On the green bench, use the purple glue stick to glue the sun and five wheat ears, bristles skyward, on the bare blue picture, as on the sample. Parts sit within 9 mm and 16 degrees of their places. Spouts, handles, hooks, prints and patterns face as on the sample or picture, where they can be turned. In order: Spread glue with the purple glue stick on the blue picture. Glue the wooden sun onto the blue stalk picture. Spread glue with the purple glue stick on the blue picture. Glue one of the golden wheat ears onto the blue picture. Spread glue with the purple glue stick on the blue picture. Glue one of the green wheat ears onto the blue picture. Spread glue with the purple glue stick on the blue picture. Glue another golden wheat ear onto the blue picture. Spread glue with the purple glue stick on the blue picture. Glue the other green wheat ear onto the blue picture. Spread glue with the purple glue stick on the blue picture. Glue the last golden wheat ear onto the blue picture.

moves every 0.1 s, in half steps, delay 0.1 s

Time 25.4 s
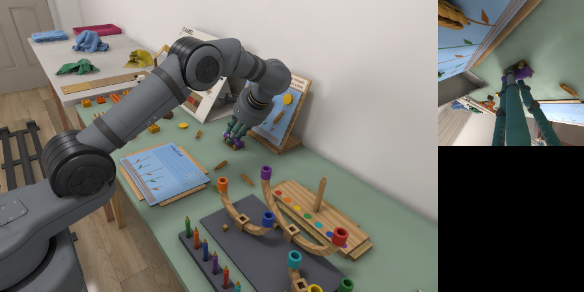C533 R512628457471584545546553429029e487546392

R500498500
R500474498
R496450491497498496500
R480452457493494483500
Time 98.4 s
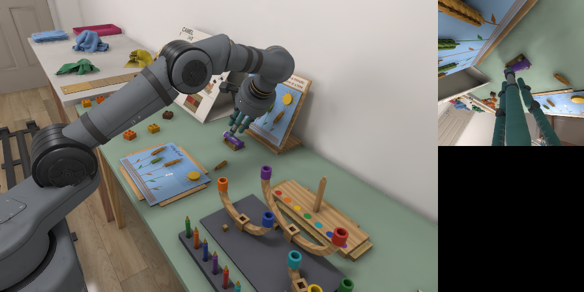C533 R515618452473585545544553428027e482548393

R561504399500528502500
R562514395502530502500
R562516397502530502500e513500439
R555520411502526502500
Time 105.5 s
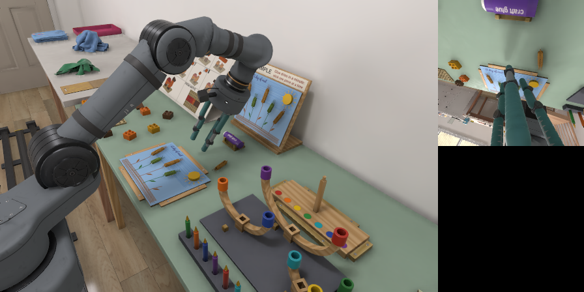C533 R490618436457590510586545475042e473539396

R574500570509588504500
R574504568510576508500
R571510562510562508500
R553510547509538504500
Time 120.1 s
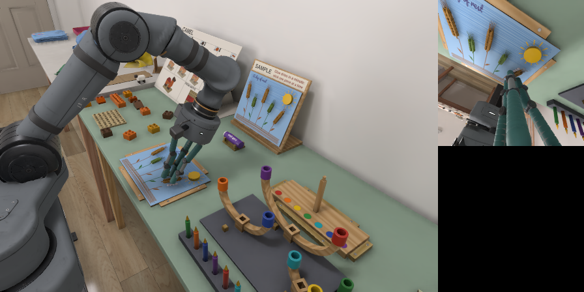C533 R467625402455589490586546519016e454530388

hold
R502510500
R502518502
R502518502
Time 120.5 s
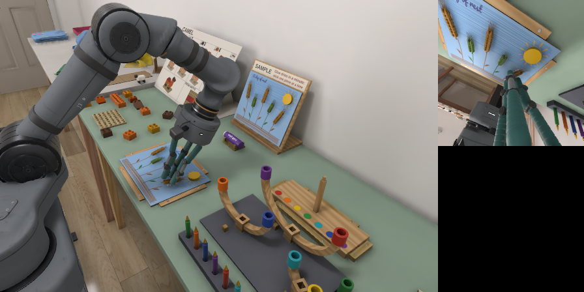C533 R467626402455589490586546519016e454531388

R502514500
R500508500500500500500
hold
hold
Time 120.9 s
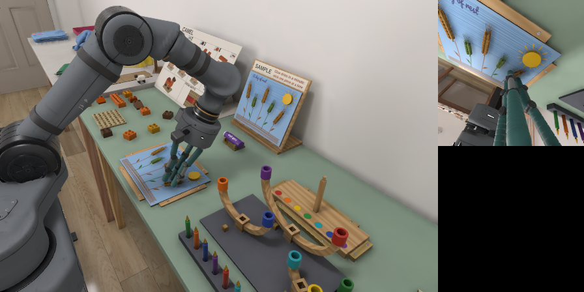C533 R467628402454588490586547519016e455532388

R500504500
R500502500500500500509
hold
hold
hold
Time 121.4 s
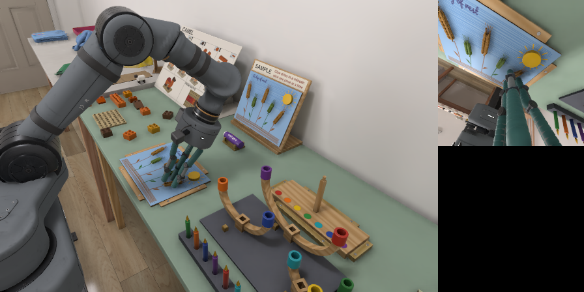C533 R468629402454588490586547519024e455532388

R500496500
R506476501
R517452503500500500535
R532428506
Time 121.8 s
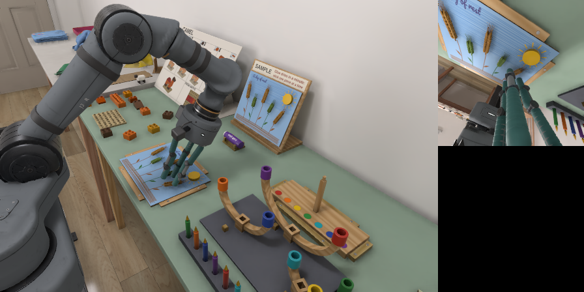C533 R468625403455589490586547519025e455531388

R543412510
R547416510
R542430508
R530452507
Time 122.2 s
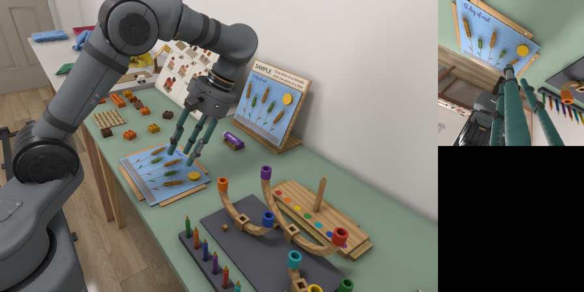C533 R479605405455589490587546519057e460527386

R517472505
R507486503
hold
R500500500
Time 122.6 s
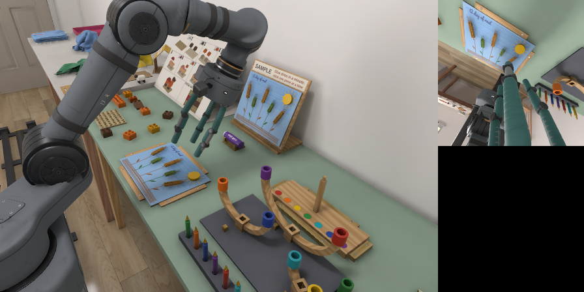C533 R481601406455589490586547519060e462526386

hold
hold
hold
hold
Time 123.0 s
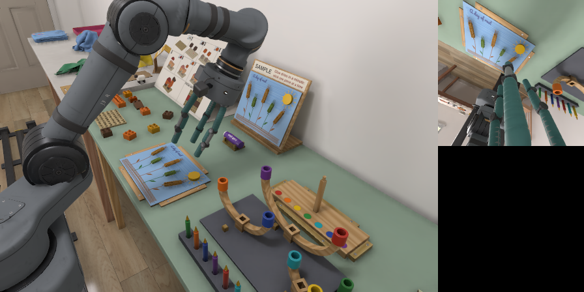C533 R481601405454588490586547519060e463527386

hold
hold
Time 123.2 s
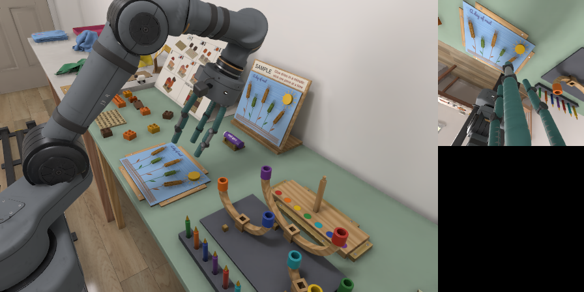C533 R481601406454588490586547519060e463527386

hold
hold
hold
hold
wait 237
done
